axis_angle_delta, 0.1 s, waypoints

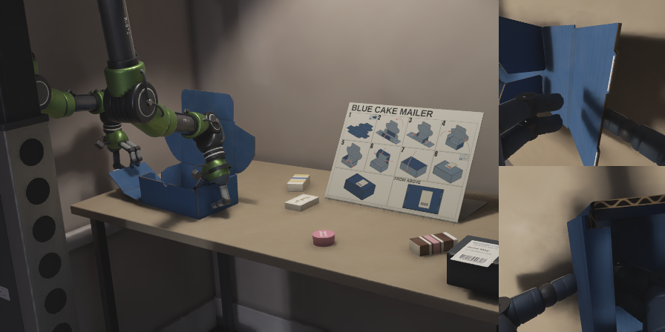R 394 -172 800, -9 22 -97, 7 97 22, 4, tips 0 -11 128, 12 10 129, -12 10 129. L 443 210 854, -2 -56 -83, 4 83 -56, 32, tips 0 24 129, 12 -25 131, -12 -25 131. Base. Camera -941 -1448 1423, 74 62 -26, 62 -78 -7

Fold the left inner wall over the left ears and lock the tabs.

right position: 0.0 0.1 -0.1; rotation: -0.45 0.83 0.34 0.4; gripper: 0.0; thumb: 0.0 1.1 -0.7; index: 0.0 -0.8 -0.4; middle: 0.0 -0.8 -0.4
left position: 0.2 3.3 -3.5; rotation: -0.22 0.84 0.50 0.7; gripper: 3.3; thumb: 0.0 0.1 0.0; index: 0.0 -0.1 0.1; middle: 0.0 0.0 0.0
base: 0.1 0.1 0.0
